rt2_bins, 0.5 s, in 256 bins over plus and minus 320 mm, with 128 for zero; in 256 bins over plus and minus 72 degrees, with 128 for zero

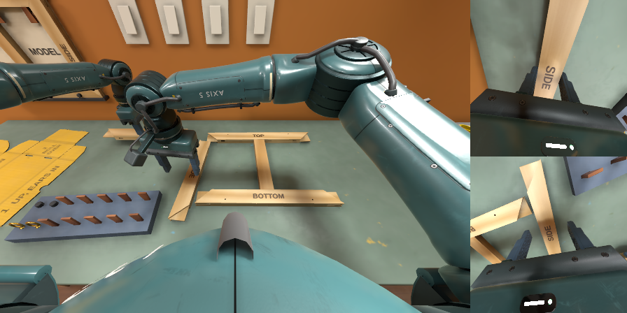R 373 144 883, 1 0 -100, 13 99 0, 72. L 572 330 849, 0 1 -100, -100 1 0, 42. Base. Head 0 47. Camera 109 0 1216, 68 0 -73, 0 -100 0

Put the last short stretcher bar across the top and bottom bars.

0 128 128 128 128 128 128 89 115 120 138 127 128 195 182 128 128 128 128 128
